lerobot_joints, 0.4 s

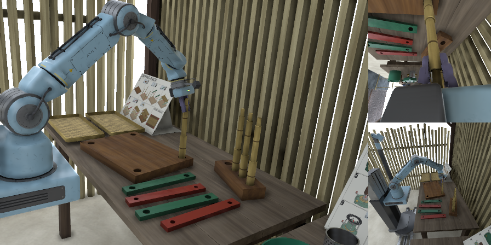R joints -7 44 11 81 -51 67 -100, 667 82 987, 14 -31 -94, 91 42 -1, 19. Torso joints 538. Base. Camera -93 -967 1308, 56 78 -28, 82 -57 8
{"j1.pos": -7.3, "j2.pos": 43.9, "j3.pos": 10.9, "j4.pos": 80.6, "j5.pos": -51.4, "j6.pos": 67.2, "j7.pos": -100.0, "grip.pos": 27, "t1.pos": 537.9, "forward.pos": 0.0, "left.pos": 0.0, "turn_left.pos": 0.0}

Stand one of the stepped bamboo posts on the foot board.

{"j1.pos": -7.3, "j2.pos": 44.0, "j3.pos": 10.9, "j4.pos": 80.8, "j5.pos": -51.4, "j6.pos": 66.9, "j7.pos": -99.7, "grip.pos": 48, "t1.pos": 537.7, "forward.pos": 0.0, "left.pos": -0.2, "turn_left.pos": 0.0}
